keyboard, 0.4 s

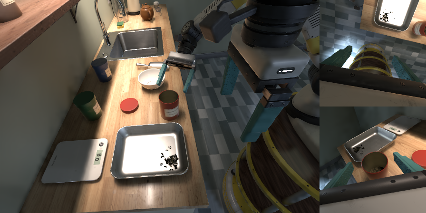R 13 428 514, -40 50 -77, -89 0 46, 110. L 132 245 208, 0 100 0, -3 0 100, 110. Camera 1487, -6 73 68, 100 9 0

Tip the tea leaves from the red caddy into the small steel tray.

R> a10 f57 s23
